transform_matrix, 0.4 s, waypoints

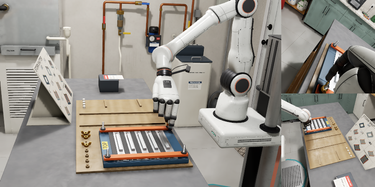R 419 150 71, 0 0 -100, 8 100 0, 26, tips 22 33 176, 22 98 177, 9 62 95, -14 60 83, -31 57 75. Base. Camera 796 1361 645, -19 -92 -34, -98 18 5
matrix: -0.996 0.085 -0.002 0.419 0.085 0.996 -0.005 0.150 0.001 -0.005 -1.000 0.071; gripper: 0.026; thumb: 0.022 0.033 0.176; index: 0.022 0.098 0.177; middle: 0.009 0.062 0.095; ring: -0.014 0.060 0.083; little: -0.031 0.057 0.075
base: 0.000 0.000 0.000

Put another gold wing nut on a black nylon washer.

matrix: -0.996 0.086 0.002 0.419 0.086 0.996 0.003 0.149 -0.002 0.003 -1.000 0.077; gripper: 0.027; thumb: 0.022 0.032 0.176; index: 0.022 0.101 0.178; middle: 0.008 0.062 0.104; ring: -0.014 0.058 0.091; little: -0.031 0.057 0.082
base: 0.001 -0.001 0.000
